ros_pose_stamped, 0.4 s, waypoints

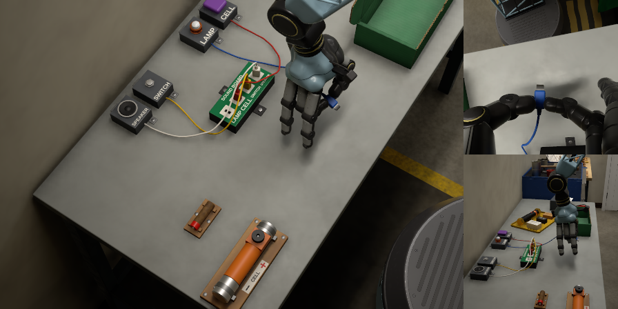R 540 26 99, -30 -2 -95, 35 93 -13, 10, tips 0 -19 157, 30 99 175, 0 14 160, -30 101 174. Camera 338 886 1456, 22 -43 -88, -91 -41 -3
pose: {position: {x: 0.5401, y: 0.0261, z: 0.0987}, orientation: {x: -0.188, y: -0.970, z: 0.041, w: 0.147}}
gripper: {position: 0.0104}
thumb: {thumb_x: 0.0000, thumb_y: -0.0194, thumb_z: 0.1569}
index: {index_x: 0.0303, index_y: 0.0987, index_z: 0.1747}
middle: {middle_x: 0.0000, middle_y: 0.0143, middle_z: 0.1595}
ring: {ring_x: -0.0303, ring_y: 0.1011, ring_z: 0.1740}

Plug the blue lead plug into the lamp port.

pose: {position: {x: 0.5748, y: 0.0235, z: 0.1433}, orientation: {x: -0.292, y: -0.948, z: 0.113, w: 0.062}}
gripper: {position: 0.0000}
thumb: {thumb_x: 0.0000, thumb_y: -0.0044, thumb_z: 0.1489}
index: {index_x: 0.0303, index_y: 0.0947, index_z: 0.1757}
middle: {middle_x: 0.0000, middle_y: -0.0097, middle_z: 0.1445}
ring: {ring_x: -0.0303, ring_y: 0.0974, ring_z: 0.1757}
